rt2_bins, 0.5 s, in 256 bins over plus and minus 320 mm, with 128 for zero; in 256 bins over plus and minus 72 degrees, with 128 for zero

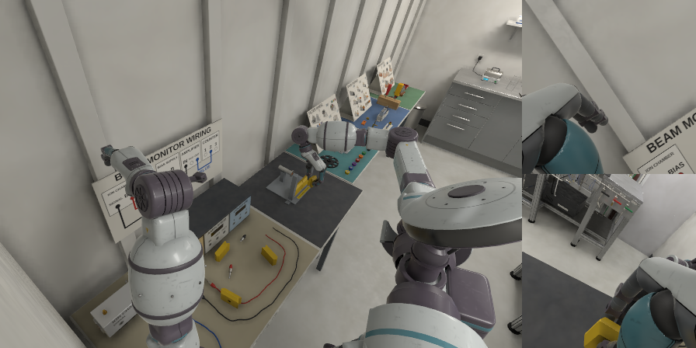R 431 -630 173, 1 1 -100, -95 32 0, 19, tips 21 38 153, 29 77 154, 6 77 154. L 765 163 609, 51 -16 -85, -81 25 -53, 119, tips 21 14 152, 30 -130 154, 6 -130 154. Base. Camera 269 527 1113, 28 -72 -64, -90 -43 9

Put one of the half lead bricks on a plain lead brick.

0 154 113 123 128 128 140 247 128 128 128 128 128 128 128 128 128 128 128 128 128 128 128 0 128 128 128 128 128 128 128 128 128 128 128 128
